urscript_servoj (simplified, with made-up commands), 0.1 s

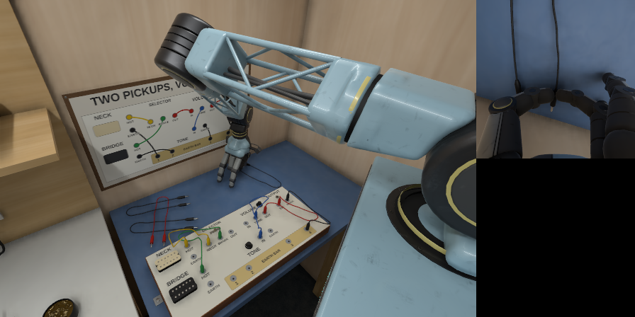R joints 3 84 -48 85 -103 -49 10, 656 -404 23, 0 0 -100, 2 100 0, 1, tips 0 -14 158, 30 95 177, 0 10 160, -30 98 175. Torso joints 777. Base. Camera 182 341 724, 44 -68 -59, -84 -55 2
servoj([0.0552, 1.4610, -0.8399, 1.4820, -1.7898, -0.8630, 0.1749])
rq_move(253)
set_thumb([0.000, -0.014, 0.158])
set_index([0.030, 0.095, 0.177])
set_middle([0.000, 0.010, 0.160])
set_ring([-0.030, 0.098, 0.175])
set_torso([0.777])
set_base([0.000, 0.000, 0.0000])

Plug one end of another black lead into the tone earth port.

servoj([0.0483, 1.4720, -0.8333, 1.4702, -1.7863, -0.8587, 0.1883])
rq_move(255)
set_thumb([0.000, -0.005, 0.153])
set_index([0.030, 0.094, 0.177])
set_middle([0.000, -0.005, 0.152])
set_ring([-0.030, 0.094, 0.177])
set_base([0.000, 0.000, -0.0002])
